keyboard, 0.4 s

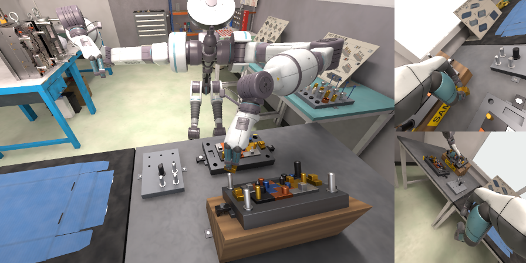R -447 326 791, 0 100 -1, 57 0 -82, 10, tips 24 37 133, 26 80 136, 9 54 93. L 108 455 385, -3 100 -8, 34 8 94, 0, tips 21 -43 152, 24 -75 154, 8 -50 84. Base. Camera 573, -1 64 77, 100 1 0

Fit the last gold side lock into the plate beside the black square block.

L> a7 r18 w13 q16
